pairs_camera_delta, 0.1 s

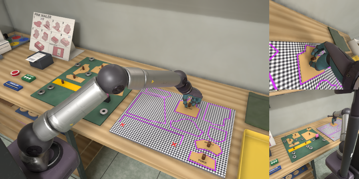R 289 77 1058, 1 79 62, 90 -27 33, 23, tips 15 27 124, 24 66 125, 6 66 125, -10 42 60, -21 39 54. Base. Camera 746, -1 -79 -61

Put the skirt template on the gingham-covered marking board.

position x=+0 y=-3 z=-2 grip=+7 thumb thumb_x=+0 thumb_y=-4 thumb_z=+0 index index_x=+0 index_y=+4 index_z=+0 middle middle_x=+0 middle_y=+4 middle_z=+0 ring ring_x=+0 ring_y=-1 ring_z=+3 little little_x=+0 little_y=+0 little_z=+2 | base forward=+0 left=+0 turn_left=+0.0
